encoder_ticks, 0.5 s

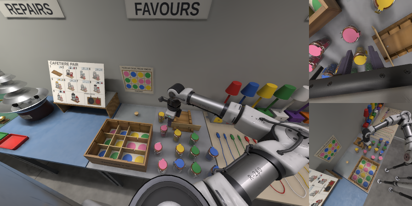R joints 54 99 -90 121 -82 86 -14, 651 53 905, -1 0 -100, 99 -17 -1, 38. Torso joints 615. Base. Camera 249 26 1413, 70 23 -67, 31 -95 0
2658,3173,1027,3422,1117,3022,1893,38,615,0,0,2048

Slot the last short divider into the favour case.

2715,3147,1008,3297,1089,3033,1504,43,615,0,0,2048
